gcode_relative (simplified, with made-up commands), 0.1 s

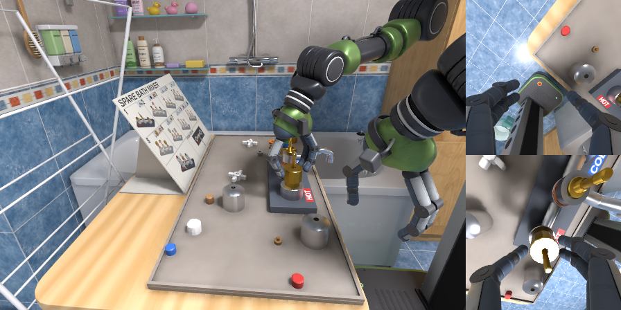R 492 87 106, -8 -4 -100, -86 -50 9, 47, tips 0 -33 145, 12 31 146, -12 31 146. L 380 295 143, 0 0 -100, 61 -79 0, 74, tips 0 46 145, 12 -45 146, -12 -45 147. Base. Camera 567 650 406, 11 -90 -43, -99 -11 -3

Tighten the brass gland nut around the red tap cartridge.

T1 G91 G1 X0.0 Y0.0 Z0.0 A0.0 B0.0 C-6.4 S38.0
T1 M100 (thumb) 0.0 0.9 0.0
T2 G91 G1 X0.0 Y0.0 Z0.0 A0.0 B0.0 C0.0 S73.8
